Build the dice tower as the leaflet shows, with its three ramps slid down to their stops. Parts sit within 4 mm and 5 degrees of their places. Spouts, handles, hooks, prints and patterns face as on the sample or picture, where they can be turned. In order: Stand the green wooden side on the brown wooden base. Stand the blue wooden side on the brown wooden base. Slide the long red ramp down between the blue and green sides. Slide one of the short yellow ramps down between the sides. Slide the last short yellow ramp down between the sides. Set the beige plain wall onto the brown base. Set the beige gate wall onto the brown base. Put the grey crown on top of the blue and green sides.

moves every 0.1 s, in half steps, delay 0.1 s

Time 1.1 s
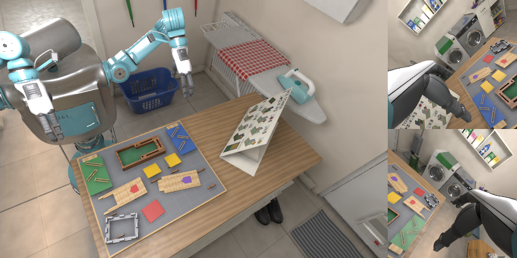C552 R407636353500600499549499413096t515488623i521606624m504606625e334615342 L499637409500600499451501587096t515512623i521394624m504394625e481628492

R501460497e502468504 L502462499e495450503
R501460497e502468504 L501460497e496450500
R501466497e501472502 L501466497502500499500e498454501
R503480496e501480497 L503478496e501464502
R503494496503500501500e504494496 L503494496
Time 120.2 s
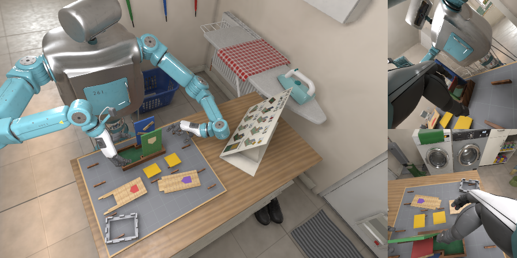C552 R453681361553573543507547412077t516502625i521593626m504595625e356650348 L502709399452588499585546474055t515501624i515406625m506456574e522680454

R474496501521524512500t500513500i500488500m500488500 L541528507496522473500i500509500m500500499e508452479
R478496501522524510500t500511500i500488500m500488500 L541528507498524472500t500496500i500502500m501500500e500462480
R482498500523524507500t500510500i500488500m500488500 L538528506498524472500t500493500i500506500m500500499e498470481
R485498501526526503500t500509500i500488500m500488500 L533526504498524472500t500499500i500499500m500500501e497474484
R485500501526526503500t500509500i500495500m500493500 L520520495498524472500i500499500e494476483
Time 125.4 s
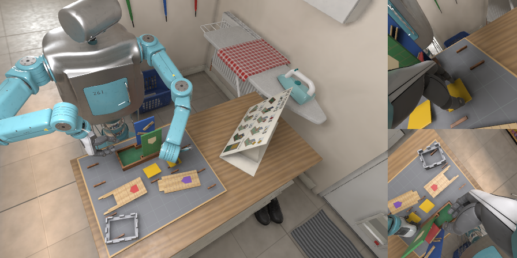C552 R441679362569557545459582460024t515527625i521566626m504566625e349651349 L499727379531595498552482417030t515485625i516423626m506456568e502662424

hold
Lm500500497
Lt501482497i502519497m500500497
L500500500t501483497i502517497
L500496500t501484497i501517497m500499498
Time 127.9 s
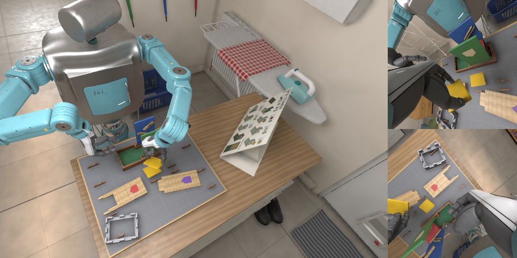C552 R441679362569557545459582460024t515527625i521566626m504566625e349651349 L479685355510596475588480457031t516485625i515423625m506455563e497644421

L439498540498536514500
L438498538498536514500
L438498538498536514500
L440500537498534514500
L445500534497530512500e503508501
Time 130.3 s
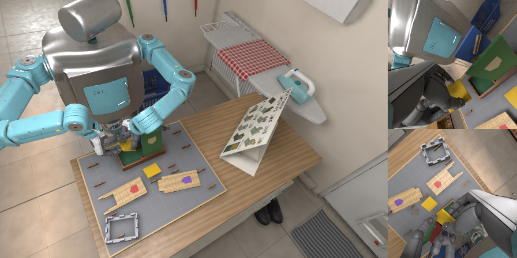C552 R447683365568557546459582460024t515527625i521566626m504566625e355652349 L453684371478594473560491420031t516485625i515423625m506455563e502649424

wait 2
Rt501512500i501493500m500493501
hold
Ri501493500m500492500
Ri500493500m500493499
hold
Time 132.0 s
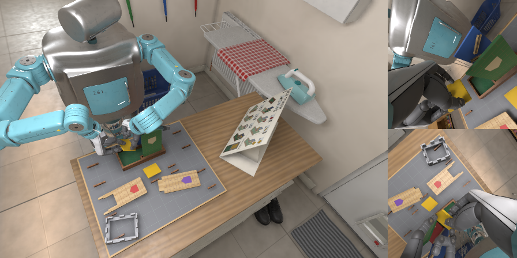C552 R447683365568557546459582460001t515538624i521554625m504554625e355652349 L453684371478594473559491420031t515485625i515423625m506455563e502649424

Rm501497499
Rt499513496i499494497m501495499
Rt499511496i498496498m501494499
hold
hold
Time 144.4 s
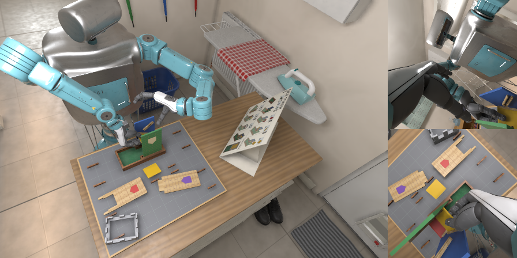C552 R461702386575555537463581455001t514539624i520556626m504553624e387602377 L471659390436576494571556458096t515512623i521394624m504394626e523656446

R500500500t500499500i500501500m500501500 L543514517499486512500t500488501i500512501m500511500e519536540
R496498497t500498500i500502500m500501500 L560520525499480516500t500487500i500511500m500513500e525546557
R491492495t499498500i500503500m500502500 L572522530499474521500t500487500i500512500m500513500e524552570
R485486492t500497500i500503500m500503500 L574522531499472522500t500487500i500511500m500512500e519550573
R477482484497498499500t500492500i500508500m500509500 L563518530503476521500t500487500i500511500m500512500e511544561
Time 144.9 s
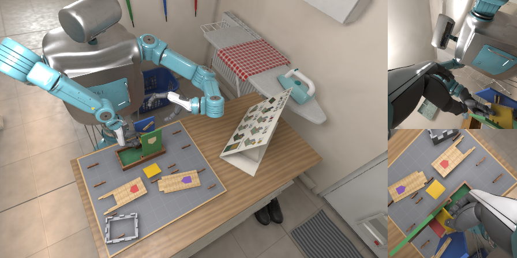C552 R460701386575555537463581455006t514536624i520559626m504555625e385602377 L483662395429568483570565468069t515496624i521413626m504411625e527667458

R473480480496494500500t501487500i500512499m500513500 L548512526510480517500t500488500i500512500m500512500e504538551
R476482472491488500500t501483500i500516499m500518500 L525502521518484516500t500490500i500512500m500512500e501530535
R481484469485482501500t501481500i500517500m500520501 L508492516526490514500t500491500m500512500e498522523
R484488466480476500500t500481500i501518500m500519501 L495488513528494513500t500491500i500506500m500505500e496520515
R487490464478472499500t500483500i501516500m500517500e467512476 L489488510527494511500t500498500i500504500m500505500e496518511
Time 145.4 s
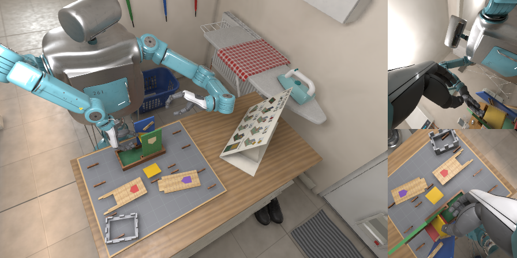C552 R454696380572557539467578446041t515519624i520576625m504574625e376600373 L493664401422559477562578489035t515479624i521430626m504429625e529676470

R491490462476472500500e468516475 L490490507521496508500t500497500m500502500e496514506
R491490462476472500500i500505500e469516477 L493492503513498505500i500503500e497510504
R489490463476472500500m500502500e467518478 L496498502506500504500t500494499i500505499m500502500
R489490463478470499500e464522475 L500500500t500499500i500500499m500501500
R490490465478470499500e464524475 Lt500499500i500498500m500499500
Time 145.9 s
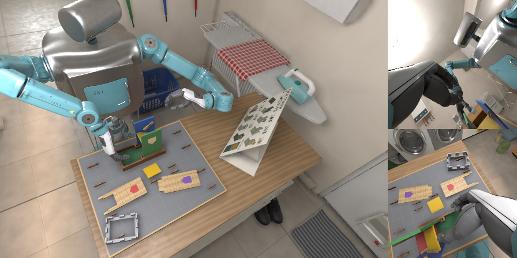C552 R451694370561567543484563424074t515502624i521592625m504591625e367604367 L491661403419557485557582504024t515473624i521435625m504434625e528679472

R490490465476472500500e467528476 Lm500499500
R492490464476472500500e466526479
R489490463476472500500e466528480
R490490465478472499500e466528480
R490490465478472499500e467528482
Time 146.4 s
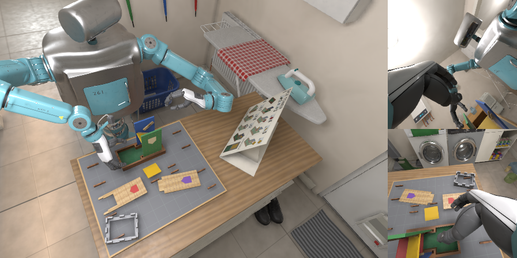C552 R448692360549576542507545411075t515502624i521592625m504591625e358611361 L491661403419557485557582504024t515472624i521434625m504433625e528679471

R490490465476472500500e466530483
R488492466476472500500e468534484
R490490465478472501500e470528488
R490490465478472499500e474520492
R488490466476470500500e475520494
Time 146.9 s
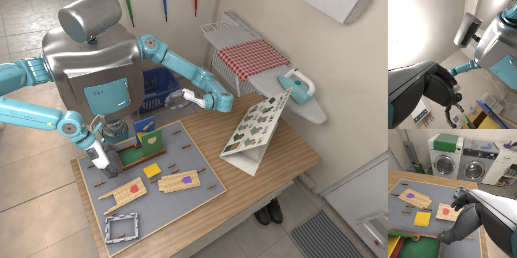C552 R445689351538585537531526408075t515502624i521592625m504591625e349619356 L491661403419557485557582504024t515472624i521434625m504433625e528679471

R489490468476470500500e472524493
R488492466478472499500e475524494
R490492465478472499500e479510499
R494496474478470499500e487506500
R501500484478470501500e495508498
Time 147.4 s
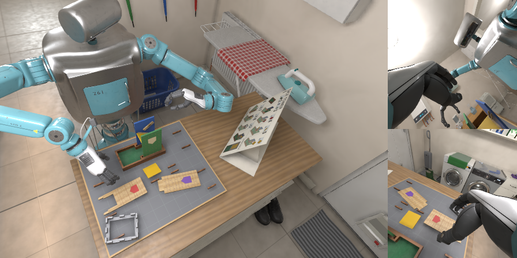C552 R441687341530592527554507416075t515502624i521592625m504591625e343624355 L491661403419557485557582504024t515472624i521434625m504433625e528679471

R511510495481468502500e506510495
R520518506483468501500
R527522516483466501500
R530526521484466503500
R533528522486466502500 L500500500
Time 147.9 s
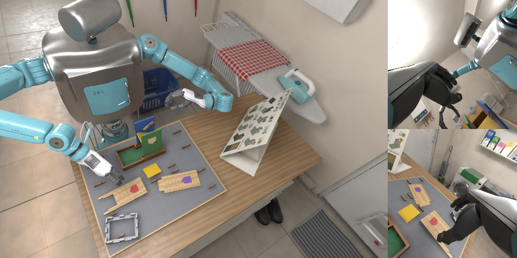C552 R444690340522596518577494436075t515502624i521592625m504591625e345626354 L491661403419557485557582504024t515472624i521434625m504433625e528679471

R532528520486466502500
R531526523486466502500
R531526523486466502500e538510496
R530528521485466501500e536510496
R530528521485466501500
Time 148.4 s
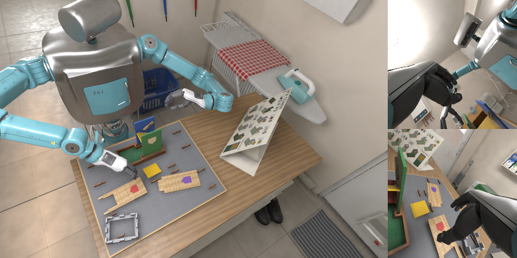C552 R453698346515598510593490465075t515502624i521592625m504591625e354630352 L491661403419557485557582504024t515472624i521434625m504433625e528679471

R530528521486466502500
R531526523486466502500
R530526521486466502500
R530528521486466502500
R530528521486466502500
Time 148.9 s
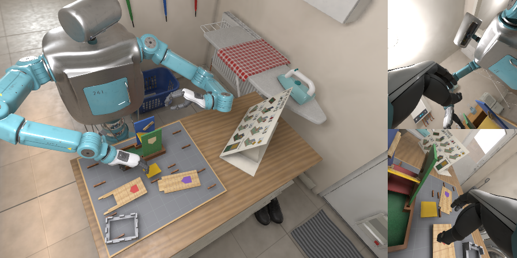C552 R461705351511599501599489497075t515502624i521592625m504591625e364636351 L491661403419557485557582504024t515472624i521434625m504433625e528679471

R530528521483466501500
R530528521483466501500
R529528524486466502500
R528528522486466502500e538526506
R528526522486466502500
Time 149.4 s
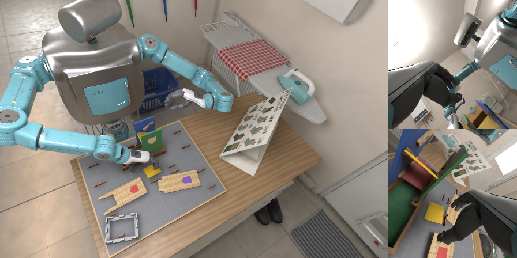C552 R469713357511599490595493529075t515502624i521592625m504591625e373645351 L491661403419557485557582504024t515472624i521434625m504433625e528679471

R527524520486468502500
R525522519487472501500
R518518514489480501500
R512512507494488501500
R505506502497494499500
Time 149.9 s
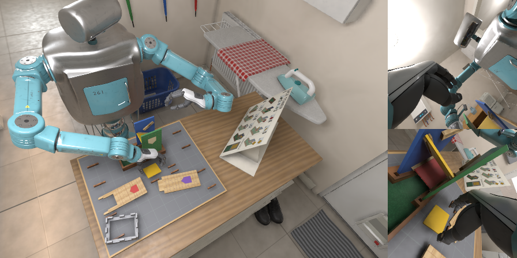C552 R475719362513597481584500554075t515502624i521592625m504591625e382651353 L491661403419557485557582504024t515472624i521434625m504433625e528679471

hold
hold
hold
hold
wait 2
R500506500501500502500
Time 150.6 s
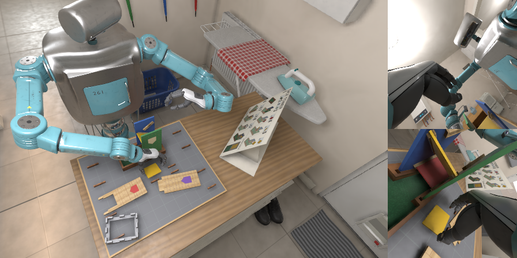C552 R476719362513597480583500556075t515502624i521592625m504591625e383652354 L491661403419557485557582504024t515472624i521434625m504433625e528679471

R500514500
R500522500501500502500
R502528499503500501500
R501528497
R501526497
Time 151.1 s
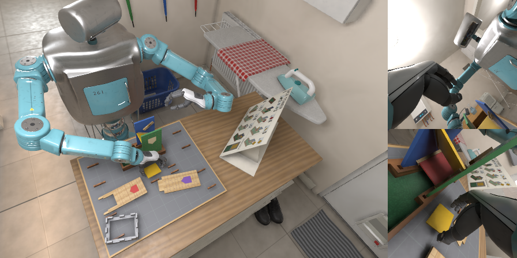C552 R476725362512598482583500556075t515502624i521592625m504591625e384655354 L491661403419557485557582504024t515472624i521434625m504433625e528679471

R503516496
R502510499
hold
hold
hold
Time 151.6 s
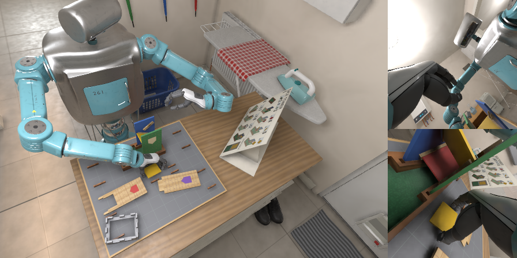C552 R476728361512598482583500556075t515502624i521592625m504591625e384658354 L491661403419557485557582504024t515472624i521434625m504433625e528679471

Rt500505500i500495500m500495500
hold
Rt500505500m500495500
Rt500504500i500495500m500495500
Rt500504500i500495500m500495500
Rt500499500m500501500
Rt500504500i500499500m500500499
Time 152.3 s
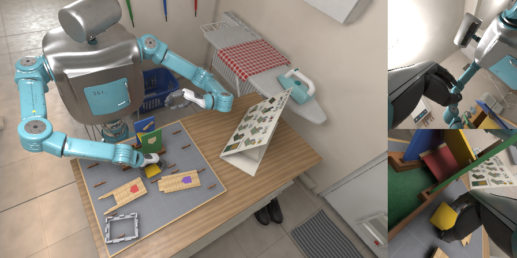C552 R476728361512598482583500556064t515506624i521585625m504585625e384658354 L491661403419557485557582504024t515472624i521434625m504433625e528679471

Rt500509500i500498500m500499500
Rt500512500i500496500m500497500
Rt501510500
Ri500493500m500495500
hold
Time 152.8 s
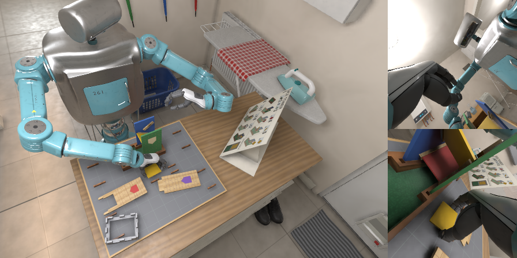C552 R476728361512598482583500556063t515508624i521585625m504586625e384658354 L491661403419557485557582504024t515472624i521434625m504433625e528679471

hold
hold
R500496500
R500492500
R498480501
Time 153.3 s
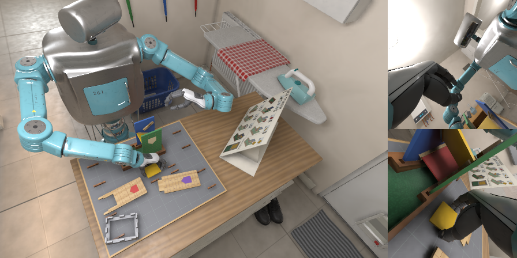C552 R476727361512598482583500556062t516508625i521585626m504585626e384658354 L491661403419557485557582504024t515472624i521434625m504433625e528679471

R496468502500498500500e494476496
R490452498501492497500e486474493
R486440493499486494500
R476428487499478489500
R472422482500472487500
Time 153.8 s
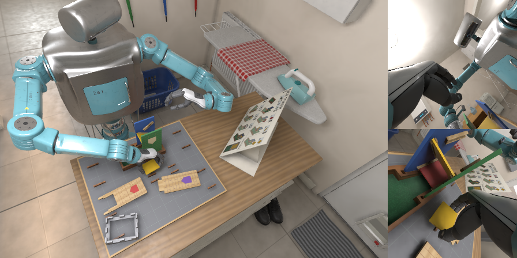C552 R474715361517597483578498562062t516508625i521585626m504585626e381653353 L491661403419557485557582504024t515472624i521434625m504433625e528679471

R467418478502470486500t499510500m500496499
R467418478501468484500e460494490
R467418476501468484500e468490493
R467418476499466485500e476490496
R467418478499466485500e486490498
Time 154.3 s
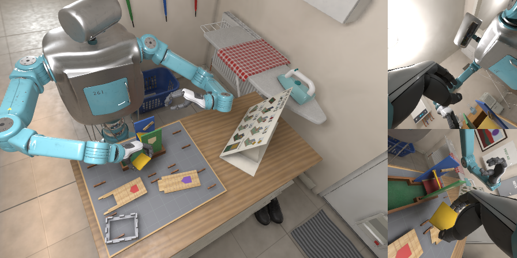C552 R466693355535593491556487582062t515507625i521584626m504585625e369652350 L491661403419557485557582504024t515472624i521434625m504433625e528679471

R470420479499468485500e493488499
R476424487499468485500e501484502
R483434501499470487500
R500450529495472489500
R518468553491474491500
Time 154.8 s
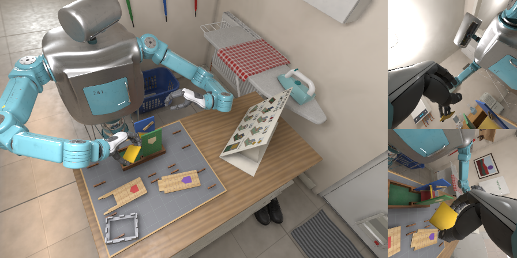C552 R460673353548588502528483594062t515507625i521584626m504585625e368648350 L491661403419557485557582504024t515472624i521434625m504433625e528679471

R531480576490476493500
R541488591489478494500t501510500i499495500e536484510
R543492597487478495500e544482513
R542494595487478495500e545482516
R542492595489478494500
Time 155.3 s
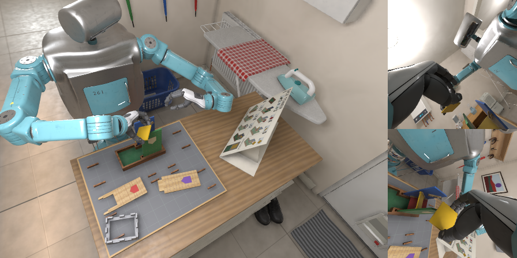C552 R469669375553585504506492600062t515508625i521585626m504585625e377645352 L491662403419557485557582504024t515472624i521434625m504433625e528679471

R541490593488478493500
R538492590489480494500
R535494579491482495500
R525496557494486496500e537484522
R516496534494492496500
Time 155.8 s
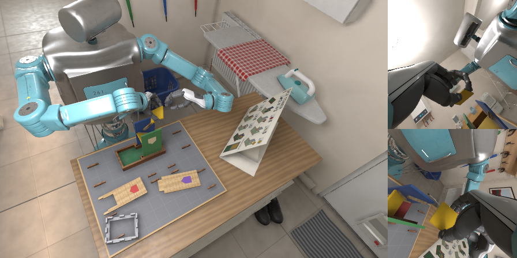C552 R480667398556583505487502599062t515508625i521585626m504585625e391641358 L491661403419557485557582504024t515472624i521434625m504433625e528679471

R508498516496496497500
hold
R500500500
hold
hold
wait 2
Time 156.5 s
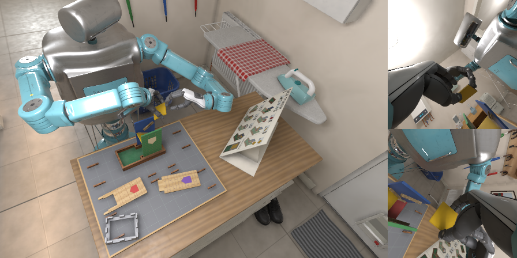C552 R481666401557582505484505599062t515508625i521585626m504585625e394639360 L491661403419557485557582504024t515472624i521434625m504433625e528679471

L496502500
L490506498501500497500e496512495
L485512496500502496500e490520489
L480516496500502496500e486524489
L479514497e488524493
L481514498e489522496
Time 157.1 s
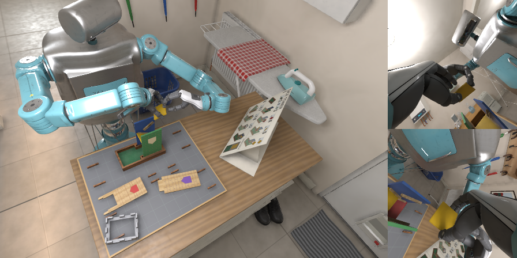C552 R481666401557582505484505599062t515508625i521585626m504585625e394639360 L488664403420559485559581504024t515472624i521434625m504433625e526683470

L488510497
L492506497
hold
hold
hold
